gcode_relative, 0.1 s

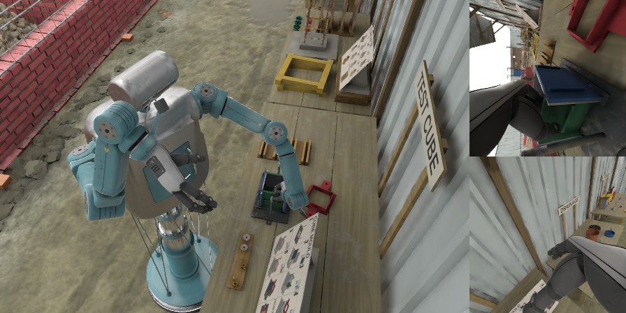R 514 -115 810, 24 72 -65, 85 -48 -22, 96, tips 15 -12 123, 21 106 124, 4 106 125. L 305 376 99, -54 -30 -79, 55 -83 -6, 14, tips 15 -27 124, 15 -68 125, 6 -43 69. Base. Camera 932 -387 1421, -52 44 -73, 67 74 -2

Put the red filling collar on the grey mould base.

T2 G91 G1 X-0.2 Y0.3 Z5.0 A0.0 B0.0 C0.0 S13.5
